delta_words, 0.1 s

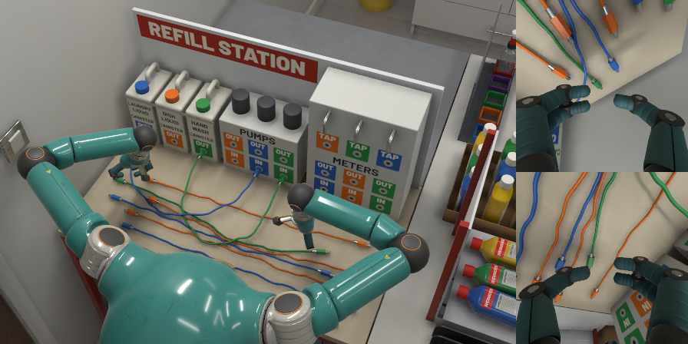R 82 1517 1033, 7 98 21, -20 -19 96, 30, tips 0 -24 129, 12 23 130, -12 23 130. L -456 1517 1262, -40 90 19, -82 -26 -51, 29, tips 0 24 129, 12 -23 131, -12 -23 130. Base. Camera 1623, -3 77 64, 100 3 0

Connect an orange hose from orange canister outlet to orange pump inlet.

R right 50 down 10 away 2 tipnear 3 cw 11 tipright 2 open 1t500500500i500500500m500501500 L right 14 down 9 away 16 tipaway 2 ccw 10 tipright 5 open 1t500500500i500500500m500500501 B500500500
